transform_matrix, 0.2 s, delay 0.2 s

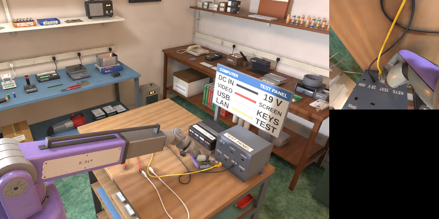R 798 -108 50, 64 -77 -1, 4 5 -100, 0, tips 14 38 122, 17 59 122, 7 33 70, -8 29 64, -17 31 56. Base. Camera 107 -634 825, 51 69 -50, 81 -58 2
matrix: -0.765 0.038 0.643 0.798 -0.642 0.047 -0.765 -0.108 -0.059 -0.998 -0.012 0.050; gripper: 0.000; thumb: 0.014 0.038 0.122; index: 0.017 0.059 0.122; middle: 0.007 0.033 0.070; ring: -0.008 0.029 0.064; little: -0.017 0.031 0.056
base: 0.000 0.000 0.000

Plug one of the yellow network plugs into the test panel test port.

matrix: -0.763 0.039 0.645 0.813 -0.644 0.048 -0.764 -0.108 -0.061 -0.998 -0.011 0.047; thumb: 0.019 0.050 0.117; index: 0.018 0.047 0.118; middle: 0.007 0.033 0.069; ring: -0.009 0.029 0.063; little: -0.016 0.031 0.057
